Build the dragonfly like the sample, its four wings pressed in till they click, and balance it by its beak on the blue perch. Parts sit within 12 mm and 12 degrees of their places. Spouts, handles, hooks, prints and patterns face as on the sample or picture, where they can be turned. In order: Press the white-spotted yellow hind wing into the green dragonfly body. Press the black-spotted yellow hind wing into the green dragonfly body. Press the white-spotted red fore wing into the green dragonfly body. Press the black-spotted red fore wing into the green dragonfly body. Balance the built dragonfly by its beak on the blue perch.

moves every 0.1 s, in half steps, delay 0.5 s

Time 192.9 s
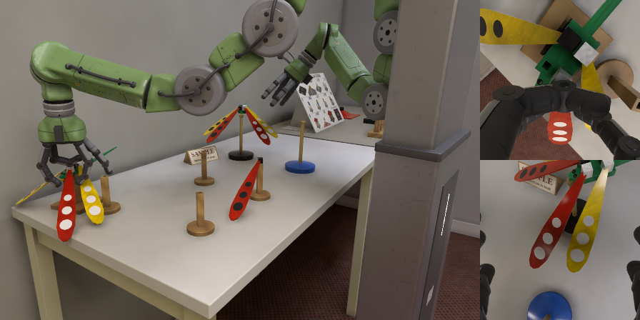C517 R531536549440579511532511594126t518426647i518574647m482574647r482426647e600530486 L404569442495599512596502527047t518584642i518521603m482478647r482521647e483517427

L566466550503510511500
L584478563505514516500
Re499502502 L597488572505516519500e601530503
Re501494498 L606492572506518517500e562516500
Re502496496 L608494569508520518500e604524486
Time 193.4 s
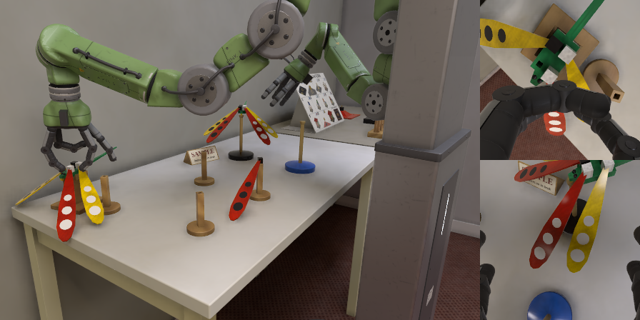C517 R531536549440579511532511594126t518426647i518574647m482574647r482426647e600530486 L406561444493599512597504525047t518584642i518521603m482478647r482521647e485517428

L611496559509520516500
L617496549509520512500
L620492539508522507500
L623494529506524501500
L624494516505526496500
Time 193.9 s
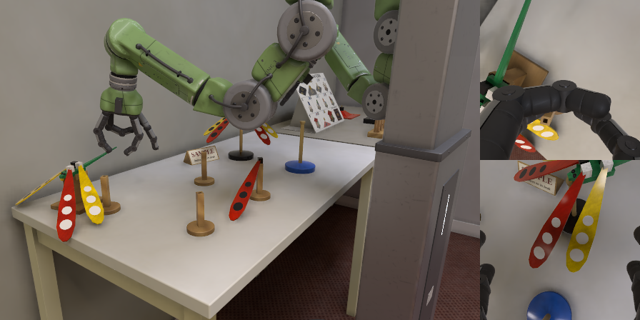C517 R531537549440579511532511594126t518426647i518574647m482574647r482426647e600530485 L430555463480596518598518511047t518584642i518521603m482478647r482521647e507525429

L623494504505526491500
L623492493501526487500
L619494479498526483500
L617494466496528477500
L612496459496528475500
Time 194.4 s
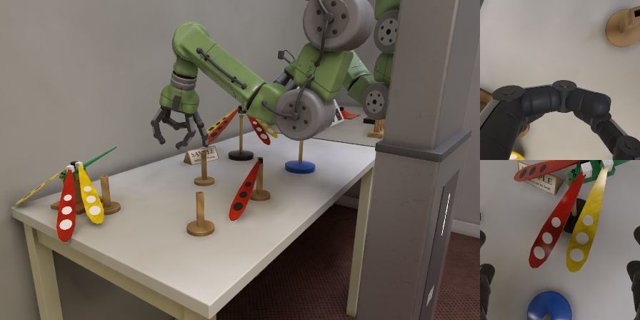C517 R531537549440579511532511594126t518426647i518574647m482574647r482426647e600530485 L462553474476593529596527494047t518584642i518521603m482478647r482521647e533528420

L598504458495524477500
L586512461495520481500
L563518469496514486500
L541522479499510490500
L522522489499506493500
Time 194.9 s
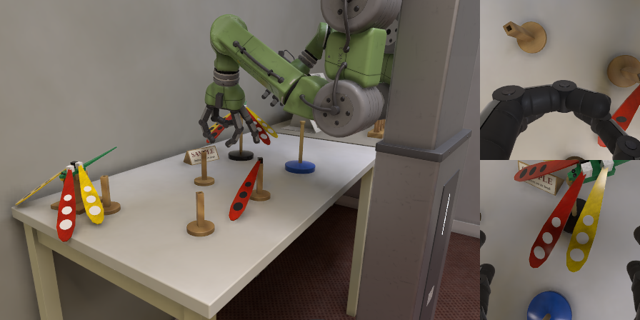C517 R531536549440579511532511594126t518426647i518574647m482574647r482426647e600530485 L494551470496595531595514470047t518585642i518521603m482479647r482521647e549523405

L509518496
hold
hold
L500500500
hold
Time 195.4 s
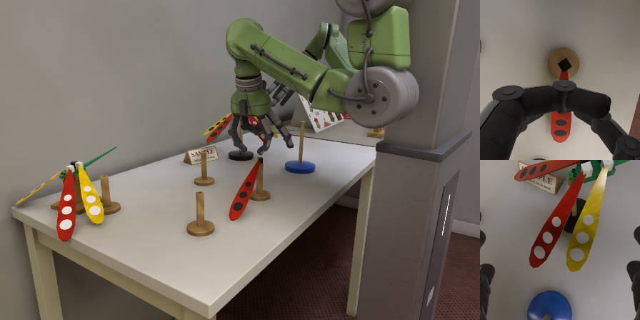C517 R531536549440579511532511594126t518426647i518574647m482574647r482426647e600530485 L512555461512595528590501457047t518585642i518521603m482479647r482521647e559517396

hold
hold
L498500499
L497502501
hold
L500500500
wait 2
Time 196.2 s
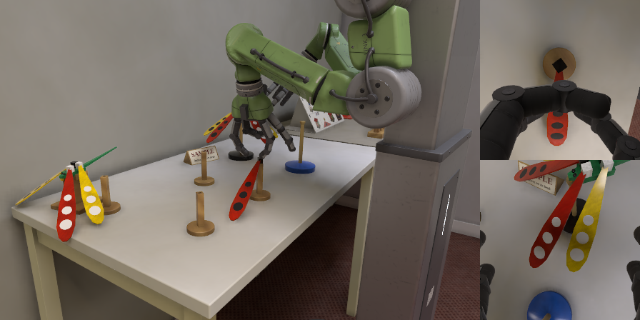C517 R531536549440579511532511594126t518426647i518574647m482574647r482426647e600530485 L512556461514595528590500457047t518585642i518521603m482479647r482521647e560517395

L500510500
L502522501
L503534504
L503542504
L501540503
L502532501
L500520500
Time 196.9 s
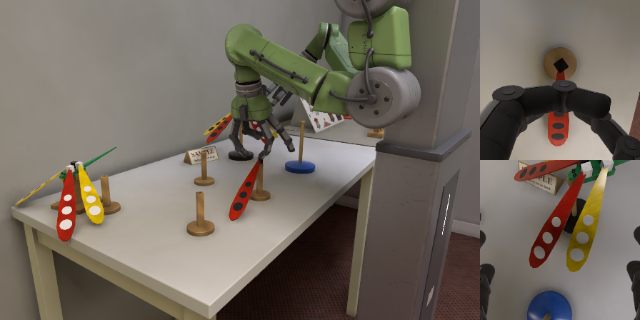C517 R531536549440579511532511594126t518426647i518574647m482574647r482426647e600530485 L512557461513595528590500457047t518585642i518521603m482479647r482521647e560517396

L500512500
hold
hold
hold
L501500498500502500500m500507500r500493500
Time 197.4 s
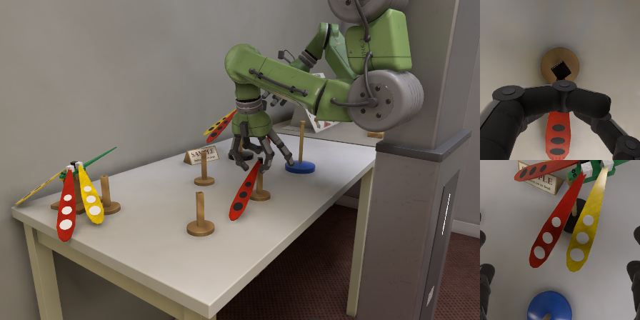C517 R531536549440579511532511594126t518426647i518574647m482574647r482426647e600530485 L512567462514595528590500457047t518585642i518521603m482479647r482521647e560518394

hold
hold
hold
Lm500505499r500496499
Lm500507498r500494498
Lm500508498r500493497
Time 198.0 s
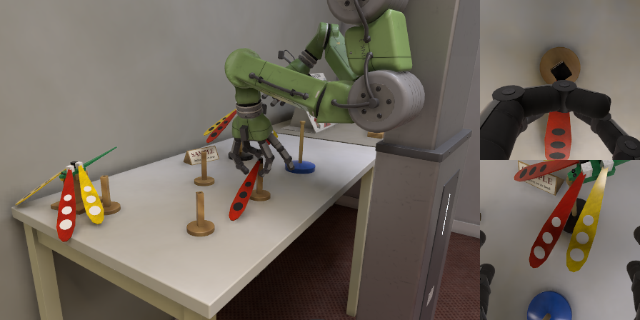C517 R531536549440579511532511594126t518426647i518574647m482574647r482426647e600530485 L512569462514595528590500456047t518585642i518521603m482479647r482520647e560518394

Lm500509497r500492497
Lm500510496r500491496
Lr500490496
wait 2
L500496500
L500490500
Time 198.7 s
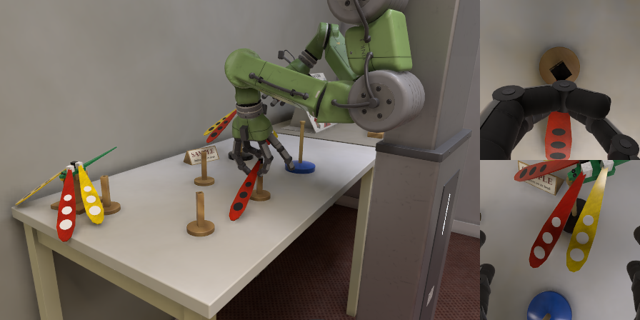C517 R531536549440579511532511594126t518426647i518574647m482574647r482426647e600530485 L512569462514595528590500456047t518585642i518521603m482484647r482516647e560518394

L500480500
L497470501499500502500
L487460507500500504500
L473452515498502508500
L453448527495506513500
L433450534494508519500
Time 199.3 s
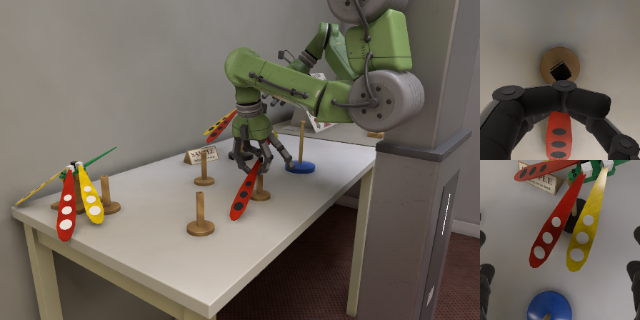C517 R531536549440579511532511594126t518426647i518574647m482574647r482426647e600530485 L512568462514595528590500456047t518585642i518521603m482485647r482516647e560518394

L414458539493508526500
L403466540491510529500
L396474536487512532500
L393478528487512532500
L389484514486512529500
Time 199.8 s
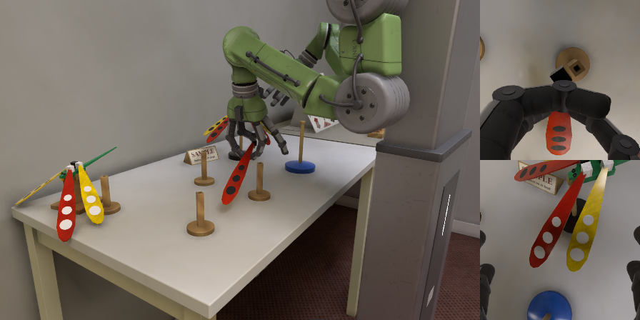C517 R532536549440579511532511594126t518426647i518574647m482574647r482426647e600530485 L507557465508596526589505454047t518585642i518521603m482485647r482516647e554520398

L387488502486512525500
L383492488485512519500
L382496478485514515500
L379500470484514509500
L381502464484514505500
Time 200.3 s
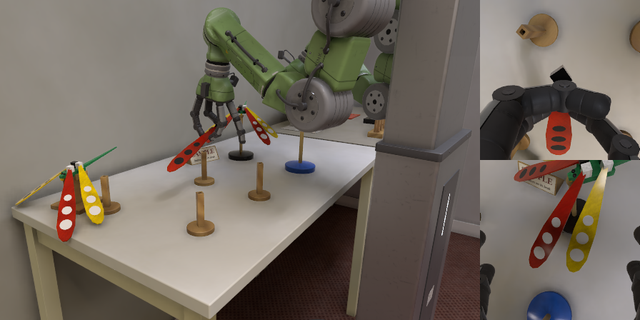C517 R531537549440579511532511594126t518426647i518574647m482574647r482426647e600530485 L480548475486597517580522445047t518585642i518521603m482485647r482516647e536523414

L383504456487514499500
L386508451489514494500
L386512446492516489500
L388514443494516483500
L390518439498514478500
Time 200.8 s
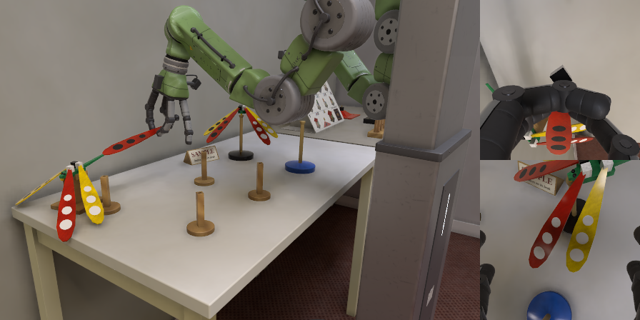C517 R531537549440579511532511594126t518426647i518574647m482574647r482426647e600530485 L449547471473596507569524432047t518585642i518521603m482485647r482516647e521522427

L392522438501514478500
L403528444502514480500
L419532453504512484500
L443532466504508489500
L464530478503504495500
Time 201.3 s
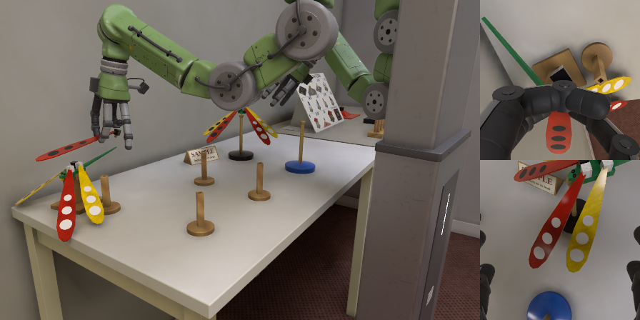C517 R531537549440579511532511594126t518426647i518574647m482574647r482426647e600530485 L418549459482598501561511421047t518585642i518521603m482485647r482516647e497515434

L483526489501502498500
L496520495
hold
hold
hold
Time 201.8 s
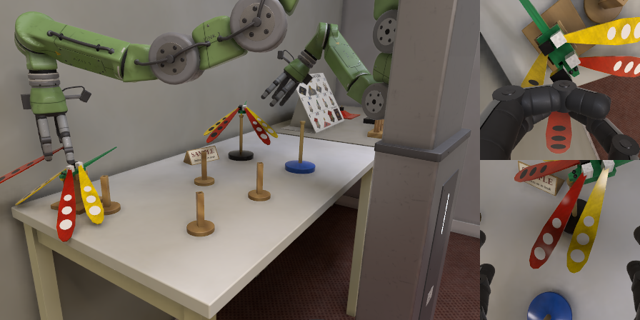C517 R531536549440579511532511594126t518426647i518574647m482574647r482426647e600530485 L395556446501600504553502415047t518585642i518521603m482485647r482516647e470502432

hold
L504498500
hold
L504498500
hold
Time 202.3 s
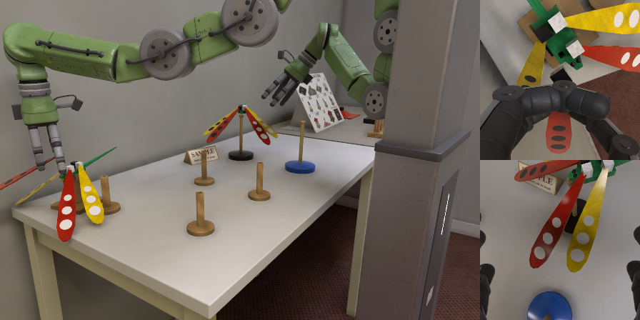C517 R531537549440579511532511594126t518426647i518574647m482574647r482426647e600530485 L392561445502600504552502415047t518585642i518521603m482485647r482516647e467501431

hold
L507508504500500504500
L511520506499500506500
L512524507
L509518505
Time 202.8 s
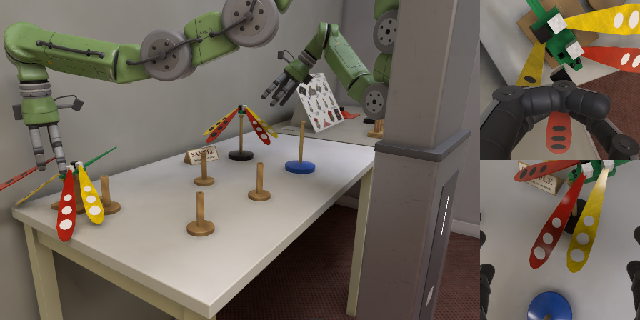C517 R531537549440579511532511594126t518426647i518574647m482574647r482426647e600530485 L393561445502600504552502415047t518585642i518521603m482485647r482516647e468501431

L508512502
L506508501
L504504502
L504502502504502497500
L504502500508502490500
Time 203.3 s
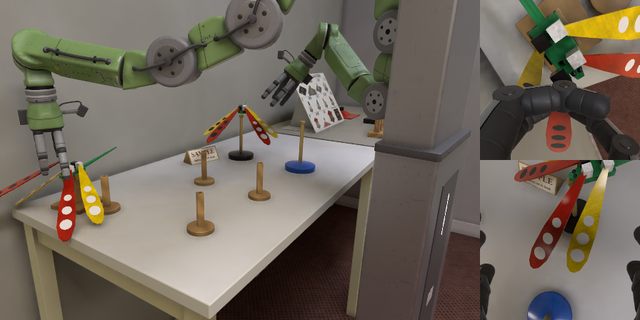C517 R531536549440579511532511594126t518426647i518574647m482574647r482426647e600530485 L394564446499600503552503415047t518585642i518521603m482485647r482516647e470505432

L503504499510500482500
L500506500512500479500
L499506497512500482500
L499504497509500487500
L501500498
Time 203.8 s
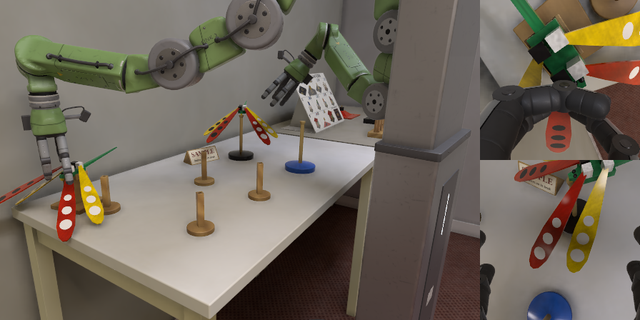C517 R531537549440579511532511594126t518426647i518574647m482574647r482426647e600530485 L395567446500600504551504414047t518585642i518521603m482485647r482516647e471505432

L501498498501500498500
hold
hold
L504498500
hold
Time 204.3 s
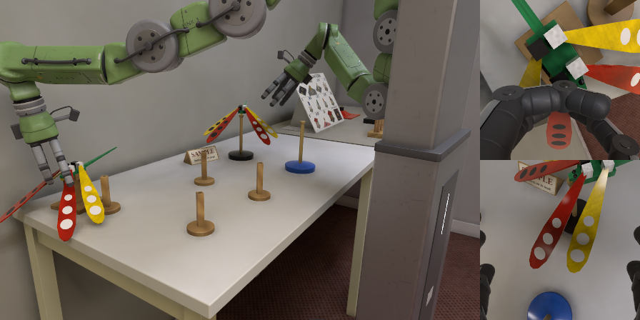C517 R531537549440579511532511594126t518426647i518574647m482574647r482426647e600530485 L395569446516598514552504415047t518585642i518521603m482485647r482516647e461497430

L503498499499500502500
L504500500496498507500
L505502503493498512500
L507504504491498516500
L506508501489498517500
